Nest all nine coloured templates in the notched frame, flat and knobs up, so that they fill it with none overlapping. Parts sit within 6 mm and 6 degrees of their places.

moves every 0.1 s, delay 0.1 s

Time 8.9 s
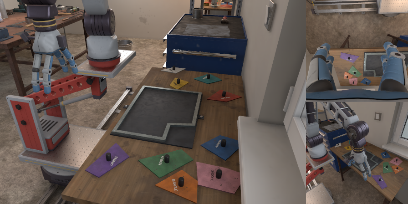C530 R428577423500600499526501597126t518426647i518574647m482574647r482426647e435467505

hold
B500495500
B500482500
B500465500
B500453500
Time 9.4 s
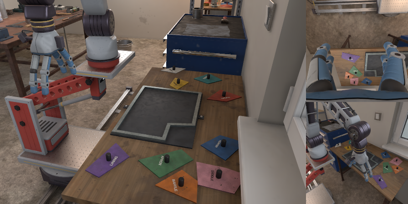C530 R426577417500600499526501597126t518426647i518574647m482574647r482426647e433467499

B500450500
B500457500
B500471500
hold
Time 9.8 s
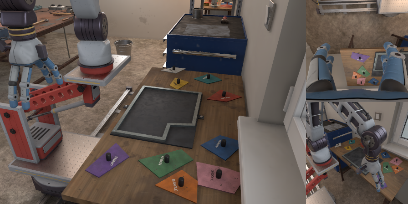C530 R421577399500600500526500597126t518426647i518574647m482574647r482426647e429467481

hold
hold
hold
hold
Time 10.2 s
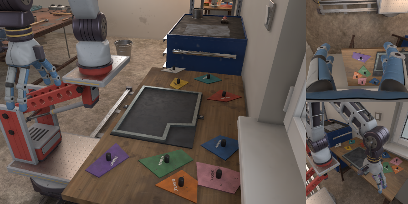C530 R422577400500600499526501597126t518426647i518574647m482574647r482426647e429467481

hold
R507499500t500502500i500498500m500498500r500502500
R515498499501501500500t500506500i500494500m500494500r500506500
R526496498t500509500i500491500m500491500r500509500
R534494497500502500500t500510500i500490500m500490500r500510500
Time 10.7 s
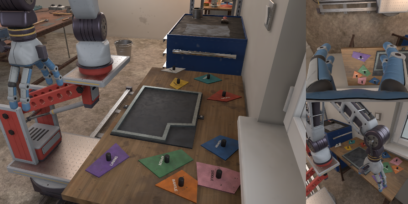C530 R426576399500600500527500596122t518431647i518569647m482569647r482431647e431467481

R546492497499503500500t500509500i500490500m500490500r500510500
R554491497500503500500t500507500i500490500m500490500r500510500
R561491496500503500500t500506500i500490500m500490500r500510500
R563490496500503499500t500505500i500489500m500489500r500511500
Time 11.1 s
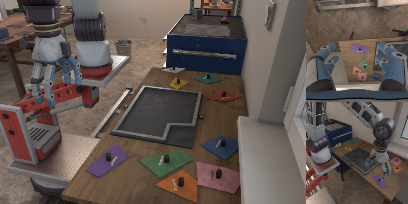C530 R445573398499600500530500595098t518442647i518556647m482556647r482444647e438467481

R565490496500503499500t500506500i500489500m500489500r500511500
R565490496500503499500t500507500i500489500m500489500r500511500
R566490495500504500500t500508500i500489500m500489500r500511500
R564490496500504500500t500508500i500489500m500489500r500511500
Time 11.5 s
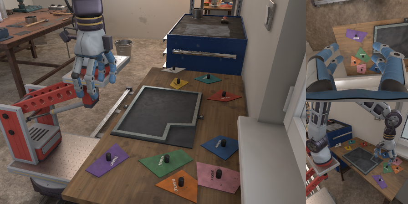C530 R473569397500600500535501594077t518450647i518543647m482543647r482457647e449469479

R562491496500503499500t500509500i500489500m500489500r500511500
R557491496500503499500t500509500i500494500m500494500r500506500
R549493496t500509500i500495500m500495500r500505500
R540494498500502499500t500509500i500495500m500495500r500505500
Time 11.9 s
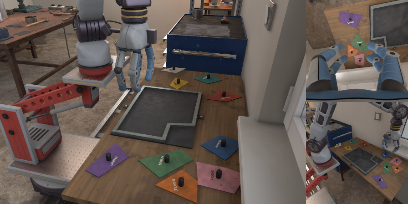C530 R498565395499600500539501592055t518461647i518532647m482532647r482468647e459474475

R528495499t500505500
R519497499500501500500t500506500
R509499499t500504499i500495499m500495499r500505499
R504500499t500507498i500490497m500490497r500510497
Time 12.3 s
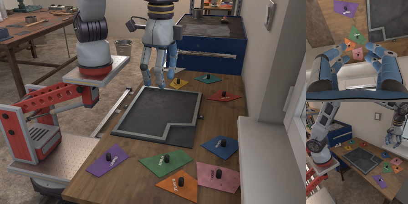C530 R508563395499600500541500591042t518470647i518528647m482528647r482472647e464476474

R500500500500500499500t500501500i500501500m500501500r500499500
R500500500
hold
hold
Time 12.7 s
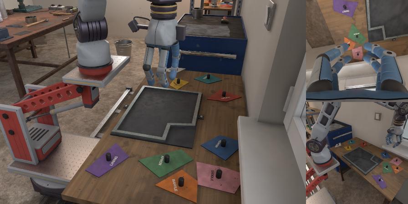C530 R509563395500600500541500591039t518472647i518527647m482527647r482473647e463476474

R500503500
R501507500e502506500
R501513500e503512500
R501518500e504517500
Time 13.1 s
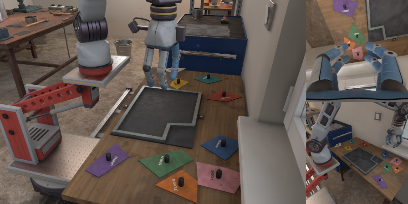C530 R509565394500600500541500591040t518472647i518528647m482528647r482472647e464479474

R500521499e504518500
R501526499e504519499
R500526500e504519499
R500524500e503519500
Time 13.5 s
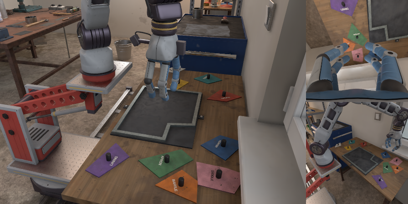C530 R509575394500600500541500591040t518472647i518528647m482528647r482472647e466486473

R500521500e503519501
R499521500e502519501
R499521500e502519501
R500521500e502519501
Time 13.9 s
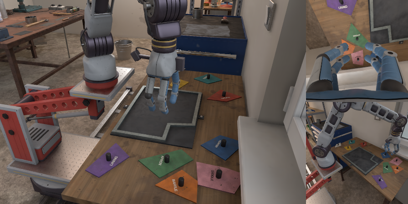C530 R509584394500600500541500591040t518472647i518528647m482528647r482472647e467494474

R500521501e502519501
R500521501e502520501
R499522500e502521500
R499522500e502521500
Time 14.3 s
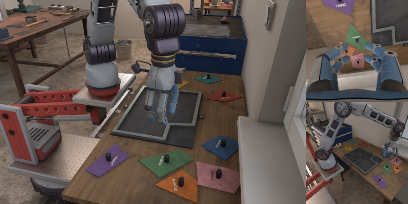C530 R509593394500600500541500591040t518472647i518528647m482528647r482472647e468503474

R499522500e501521500
R500522500e501521500
R500522500e501521500
R500521500e501521500
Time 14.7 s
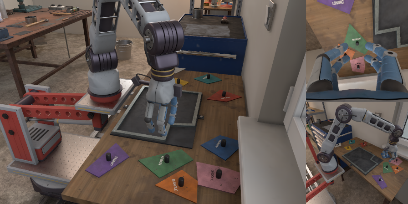C530 R509602394500600500541500591040t518472647i518528647m482528647r482472647e468511474

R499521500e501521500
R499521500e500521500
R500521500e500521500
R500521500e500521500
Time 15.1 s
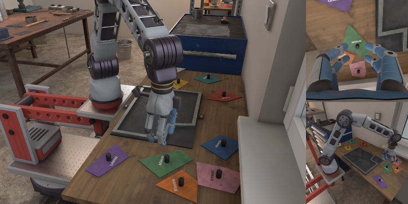C530 R509611395500600500541500591040t518472647i518528647m482528647r482472647e468520474

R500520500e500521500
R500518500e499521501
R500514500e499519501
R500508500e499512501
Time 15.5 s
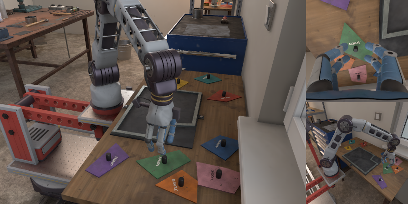C530 R509619395500600500541500591040t518472647i518528647m482528647r482472647e468529475

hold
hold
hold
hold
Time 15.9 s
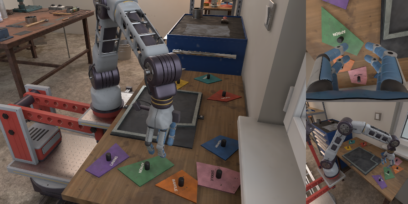C530 R509620395500600500541500591040t518472647i518528647m482528647r482472647e468530475

hold
R495500498
R490499495
R483498492
R478499490
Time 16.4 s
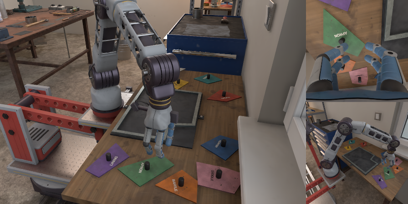C530 R506620393500600500541500591040t518472647i518528647m482528647r482472647e466530474

R475500489
R476501489
R481502491
R487502494
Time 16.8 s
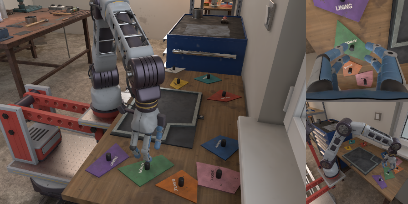C530 R496620389500600500541500591040t518472647i518528647m482528647r482472647e463530472

R494501497
R498500499
hold
hold
R500511500t500504500i500496500m500496500r500504500
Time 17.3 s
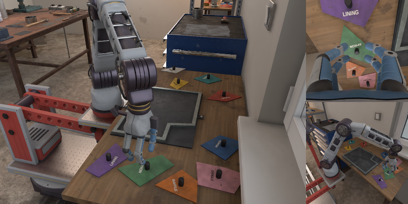C530 R494620387500600500541500591040t518472647i518528647m482528647r482472647e462530472

R501521500t500505500i500494500m500494500r500506500
R501524499t500505500
R500518500t500504499i500494499m500494499r500506499
R500511500t500501500i500499500m500499500r500501500
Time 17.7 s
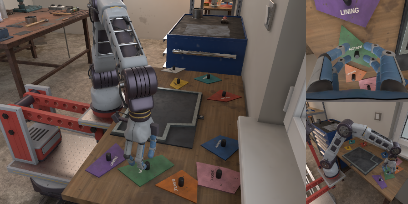C530 R494628387500600500541500591030t518477647i518523647m482523647r482477647e463532469

R500504500t500501500
hold
hold
Rt500499500i500501500m500496501r500504501
Rm500492498r500508498
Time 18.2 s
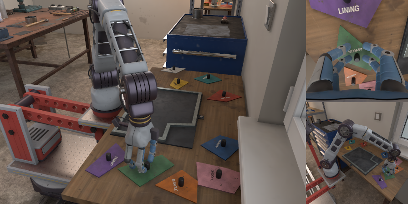C530 R494630387500600500541500591028t518478647i518522647m482522647r482478647e463532469

hold
Rm500492497r500508497
Rm500493497r500508497
Rm500492497
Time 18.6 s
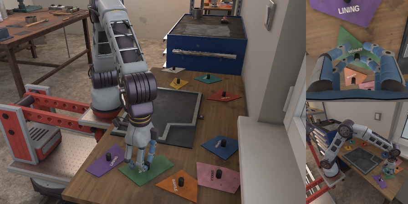C530 R494630387500600500541500591029t518477647i518523647m482514645r482486645e463532469

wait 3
R500492500
R500485500
R499482503
R499485505
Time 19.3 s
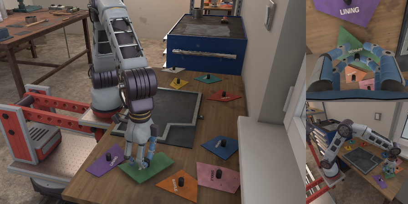C530 R494625388500600500541500591029t518477647i518523647m482514645r482486645e463531471

R499490504
hold
hold
hold
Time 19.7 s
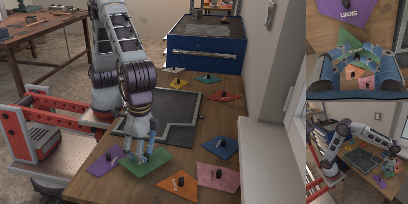C530 R494623389500600500541500591029t518477647i518523647m482514645r482486645e462530472

R499495506
R498490512501502500500
R497487520500509500500
R496490525500517500500
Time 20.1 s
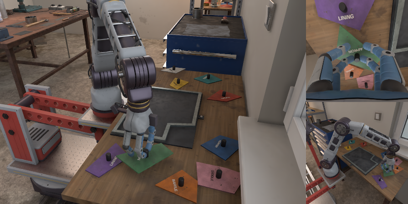C530 R493620393500600500546500589029t518477647i518523647m482514645r482486645e461527476

R496492530500525500500
R497496532500531500500
R498497533500536501500
R498499532501538501500
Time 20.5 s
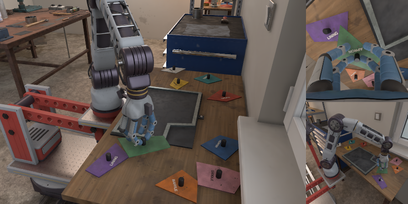C530 R491618406500600500578500562029t518477647i518523647m482514645r482486645e458521488

R499499532501539500500
R499499532500539500500
R499499531500539500500
R499499530500539500500
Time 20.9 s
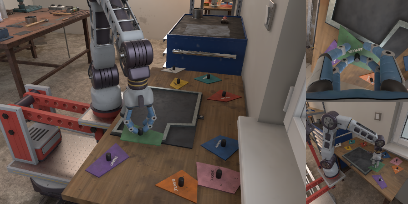C530 R491617419500600500599500511029t518477647i518523647m482514645r482486645e455518498

R499499529500539500500
R499499528500539501500
R499499527501539500500
R499499527501539500500
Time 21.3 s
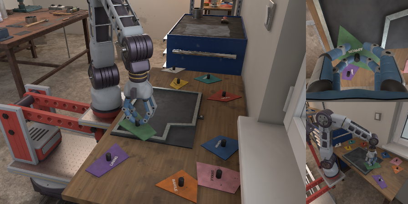C530 R491617431500600500590500456029t518477647i518523647m482514645r482486645e451515507

R498499526500539500500
R498500525500539501500
R497500523500537500500
R497502521500534500500
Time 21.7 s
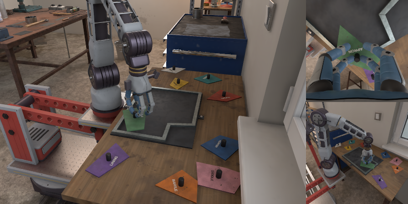C530 R490617442500600500554500416029t518477647i518523647m482514645r482486645e447514515

R497506518500529500500
R498511514501523500500
R498514508501514500500
R499514504500506500500
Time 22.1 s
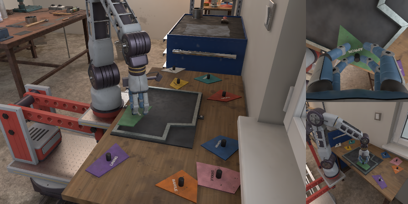C530 R489621448500600501523501403029t518477647i518523647m482514645r482486645e446514518

R499509501500502501500
hold
R500500500500500500500
hold
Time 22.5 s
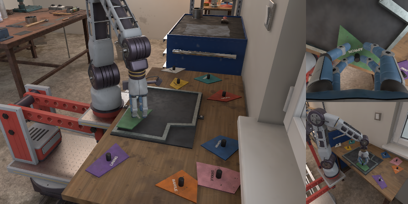C530 R488624448500600501521501402029t518477647i518523647m482514645r482486645e446514517

hold
R502502500
R503506500
R502509500
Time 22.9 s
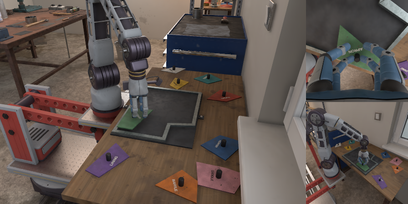C530 R489625448500600501521501402029t518477647i518523647m482514645r482486645e447514517

R501510500
R500508500
R500505501
R499502500
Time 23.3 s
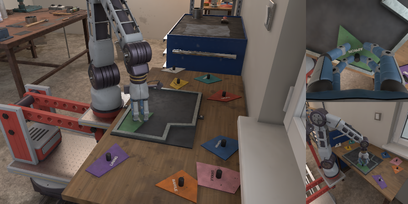C530 R489628448500600501521501402029t518477647i518523647m482514645r482486645e448514515

R498501500
R498500500
hold
hold
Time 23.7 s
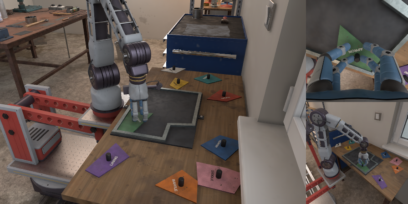C530 R489629448500600501521501402029t518477647i518523647m482514645r482485645e448514515

Rm500496499r500503499
Rm500499500r500501500
R500500500499500500500t500499500i500501500m500501500r500499500
hold
R500499500t500498500i500502500m500501500r500499500
R500497500t500498500i500502500m500501500r500499500
R500491500t500495500i500505500m500505500r500495500
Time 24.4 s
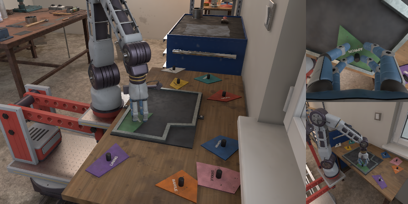C530 R489628448500600500521500402032t518476647i518524647m482515645r482484645e448514516

R499485498m500511501r500490501
R497480491t500498500i500503500r500490501
R494479480500501500500m500508501
R489486464501502500500
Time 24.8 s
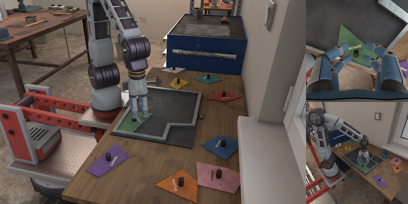C530 R488622446500600499521500402041t518472647i518528647m482525646r482475646e446514517

R484494450501502500500r500498500
R481499440500502500500
R480500437499502500500
R481502439499502500500
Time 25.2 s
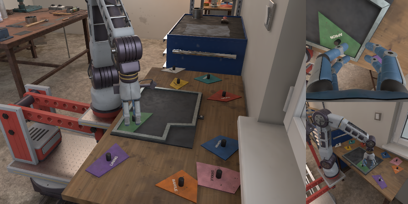C530 R481619424500600500518500402041t518472647i518528647m482527646r482472646e451517501

R482502443499502500500
R485504451499502500500
R487507461
R491508473
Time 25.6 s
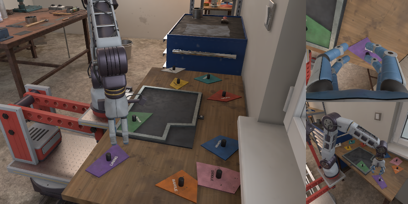C530 R474620402501600500515500401041t518472647i518528647m482527646r482472646e452522485

R494506482
R498503491
hold
R500500500
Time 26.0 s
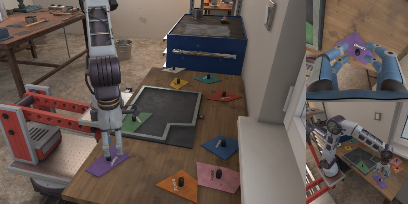C530 R472622396501600500515500401041t518472647i518528647m482527646r482472646e452524481

R500500500
R500501500t500502500i500498500m500499500r500501500
R500508500t500505500i500494500m500496500r500504500
R500516499t500505500
R500519499t500504500m500496500r500504500
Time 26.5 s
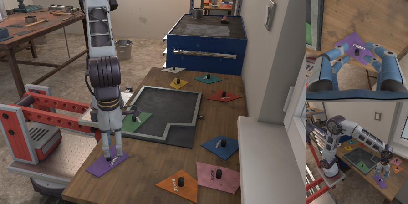C530 R472624395500600500515500401034t518475647i518525647m482525646r482474646e453524479

R500516500t500503499i500495498m500496499r500504499
R500509500500500501500t500507498i500489497m500490498r500510498
Rt500500501i500499500m500501500r500499500
R500500500t500498501i500503501m500502501r500498501
